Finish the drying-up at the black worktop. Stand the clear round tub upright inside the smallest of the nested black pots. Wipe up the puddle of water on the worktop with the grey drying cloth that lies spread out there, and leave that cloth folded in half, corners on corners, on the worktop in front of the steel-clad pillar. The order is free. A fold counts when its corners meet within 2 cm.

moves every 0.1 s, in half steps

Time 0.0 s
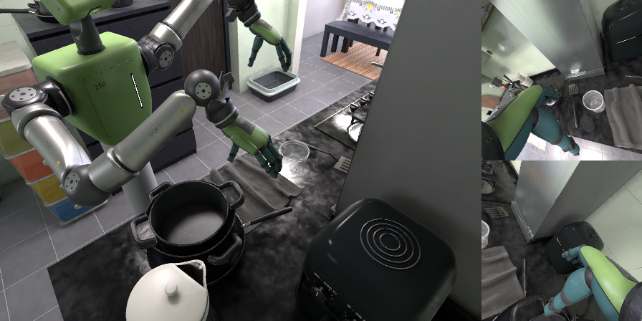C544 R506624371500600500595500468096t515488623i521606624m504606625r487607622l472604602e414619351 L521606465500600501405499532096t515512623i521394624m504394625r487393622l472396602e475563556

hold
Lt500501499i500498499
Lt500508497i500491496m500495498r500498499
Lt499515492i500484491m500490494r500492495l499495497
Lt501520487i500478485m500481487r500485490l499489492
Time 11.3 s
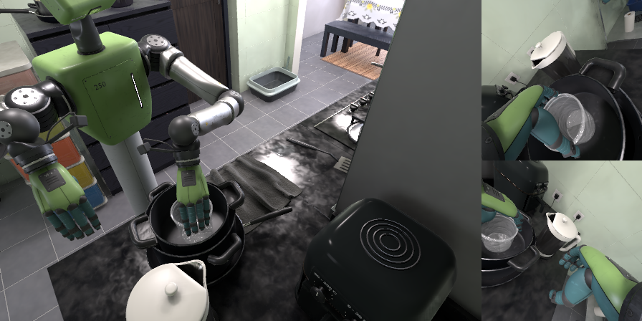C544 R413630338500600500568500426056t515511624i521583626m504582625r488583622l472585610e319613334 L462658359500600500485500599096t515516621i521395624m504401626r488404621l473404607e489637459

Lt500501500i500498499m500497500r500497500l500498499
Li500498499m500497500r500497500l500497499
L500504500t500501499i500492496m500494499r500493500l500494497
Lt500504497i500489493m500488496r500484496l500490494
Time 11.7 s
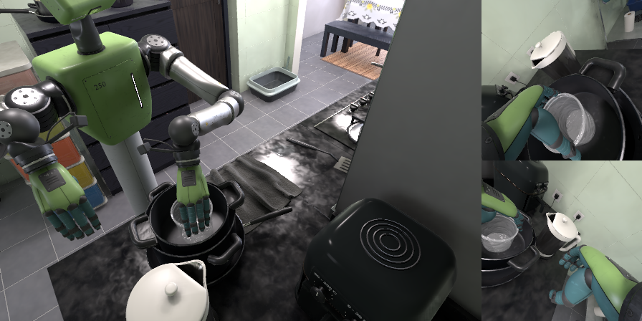C544 R413630338500600500568500426056t515511624i521583626m504582625r488583622l472585610e319613334 L462658359500600500485500599096t515521620i521392623m504397626r487399621l472401605e489637459

Lt500505496i500487491m500488495r500486495l500487491
Lt502504496i500490492
Lt499502498i500499499r500497498l499492494
Lt500501498i500505503m500499499
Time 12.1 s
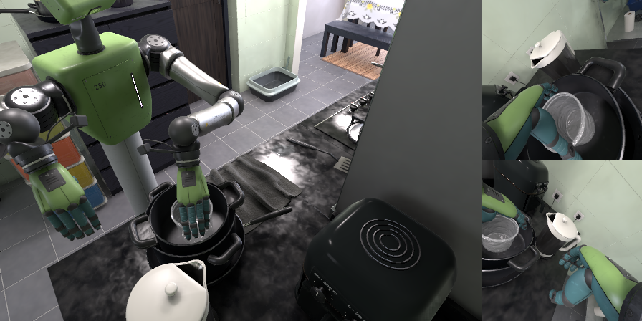C544 R413630338500600500568500426056t515511624i521583626m504582625r488583622l472585610e319613334 L462658359500600500485500599096t516526615i521379615m504385621r487385617l473391599e489638459

Lt497501498i500506504l499497498
Lt500498501l499497497
Lt498496503
Lt501497503
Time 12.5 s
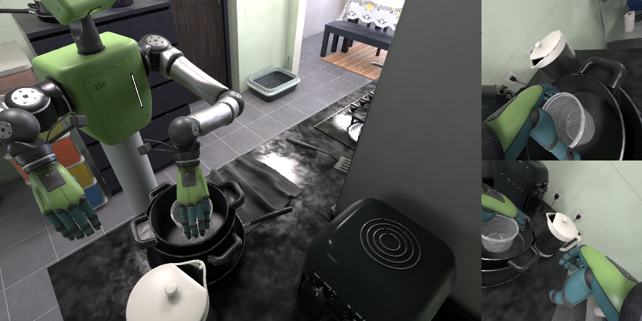C544 R413630338500600500568500426056t515511624i521583626m504582625r488583622l472585610e319613334 L462658359500600500485500599096t514524616i521385619m504385621r487385617l473390598e489638459

hold
hold
hold
Lt500499500
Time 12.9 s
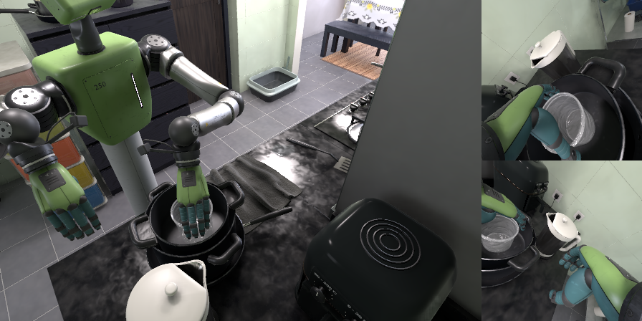C544 R413630338500600500568500426056t515511624i521583626m504582625r488583622l472585610e319613334 L462658359500600500485500599096t515522618i521385619m504385621r487385617l473390598e489638459

hold
hold
L500486500e506486499
L500468500t500498501i500502502m500503502r500502501l499507505
